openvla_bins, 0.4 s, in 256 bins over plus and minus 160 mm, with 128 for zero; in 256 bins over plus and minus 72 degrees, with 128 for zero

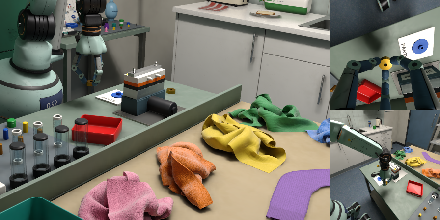R -239 -96 1552, -6 94 35, 99 2 11, 26, tips 0 -20 145, 19 11 146, -18 11 146. Base. Camera 570, 6 -93 -36

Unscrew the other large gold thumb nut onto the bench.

106 165 151 124 188 150 19 128 128 128 128 128 128 128 128 128 128 128 128
